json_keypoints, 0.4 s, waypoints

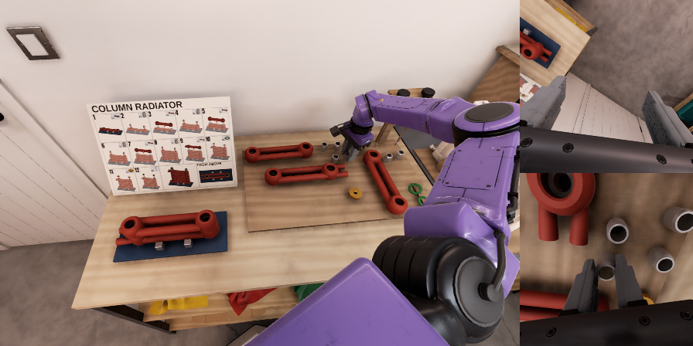R 438 -629 55, 0 0 -100, 99 -12 0, 24. L 470 371 460, 0 0 -100, 0 100 0, 94. Base. Head -33 52. Camera 115 -42 695, 52 -34 -79, -54 -84 0
{"right": {"points": [437.2, -628.3, 174.9, 415.8, -626.0, 54.8, 459.3, -631.3, 55.0]}, "left": {"points": [469.8, 371.4, 580.1, 469.7, 428.4, 460.1, 469.7, 314.4, 460.0]}, "base": [0.0, 0.0, 0.000], "head": [-0.574, 0.902]}

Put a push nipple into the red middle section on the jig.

{"right": {"points": [447.7, -556.8, 229.0, 431.6, -555.2, 108.9, 464.0, -559.1, 109.0]}, "left": {"points": [468.7, 372.0, 580.3, 468.8, 429.0, 460.3, 468.8, 315.0, 460.3]}, "base": [0.1, 0.0, 0.000], "head": [-0.572, 0.901]}
